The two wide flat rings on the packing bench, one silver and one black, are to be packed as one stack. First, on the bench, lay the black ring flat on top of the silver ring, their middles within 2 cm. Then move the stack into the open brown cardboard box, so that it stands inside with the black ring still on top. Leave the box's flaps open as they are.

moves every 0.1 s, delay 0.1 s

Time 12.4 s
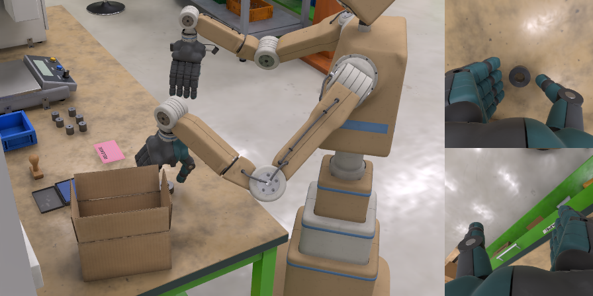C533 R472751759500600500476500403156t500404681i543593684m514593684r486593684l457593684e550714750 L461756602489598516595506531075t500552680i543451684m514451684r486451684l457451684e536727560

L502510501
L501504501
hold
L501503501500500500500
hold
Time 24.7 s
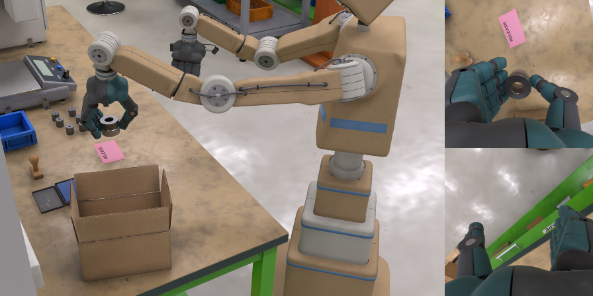C533 R472751759500600500476500403156t500404681i543593684m514593684r486593684l457593684e550714750 L419715615493598518599505510047t500537679i543465683m514465683r486464683l457465683e503677597

L502480452500492501500
L503480452500492502500
L505480451499492502500
L507479451499493502500
L510480452500493501500
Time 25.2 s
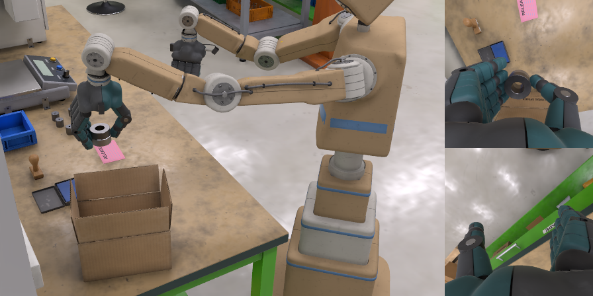C533 R472751759500600500476500403156t500404681i543593684m514593684r486593684l457593684e550714750 L418705588489598516597507525047t500537679i543465683m514465683r486464683l457465683e504669584

L511482452500492501500
L512485453499492502500
L514488455499493502500
L515492460499493502500
L514493468499494501500
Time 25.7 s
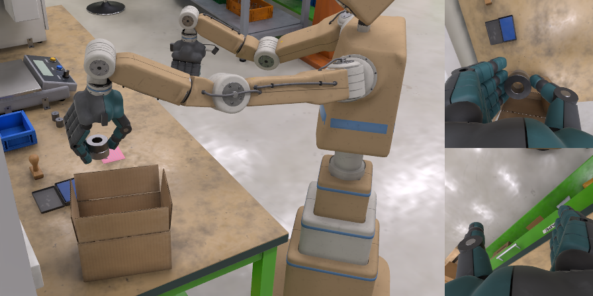C533 R472751759500600500476500403156t500404681i543593684m514593684r486593684l457593684e550714750 L422699562485598515592509537047t500537679i543465683m514465683r486464683l457465683e508663572

L512495477499496501500
L510495486499498501500
L509497492499498500500
hold
hold
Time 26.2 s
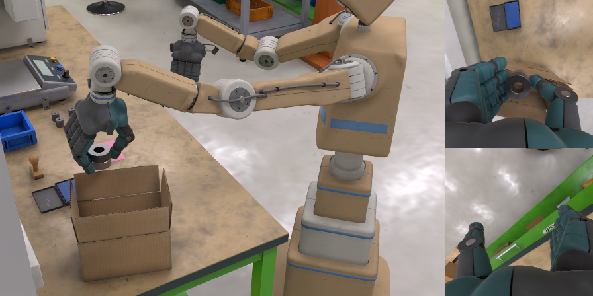C533 R472751759500600500476500403156t500404681i543593684m514593684r486593684l457593684e550714750 L425698551483598513590510543047t500537679i543465683m514465683r486464683l457465683e511663565

hold
L506497502
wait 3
L508499497
L510503492500498501500
L513509485500497500500
